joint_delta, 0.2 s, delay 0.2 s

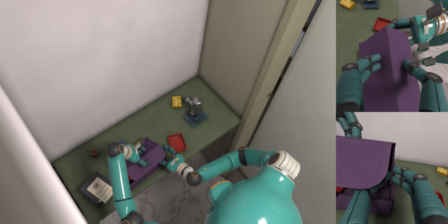R joints 39 22 -57 111 -39 -81 155, 525 -50 104, 98 -6 -21, -3 -99 15, 0, tips 0 -8 144, 12 7 145, -12 5 145. L joints 72 29 -28 70 84 -99 28, 534 44 166, -17 -53 -83, -96 28 2, 49, tips 0 33 145, 12 -32 146, -12 -33 146. Torso joints 472. Base. Camera 13 509 1660, 34 -41 -85, -73 -68 3

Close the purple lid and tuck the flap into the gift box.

R495504500514498494492502t500497500i500503500m500503500 L500500498500500498502499t500499500i500500500m500501500 B500500500
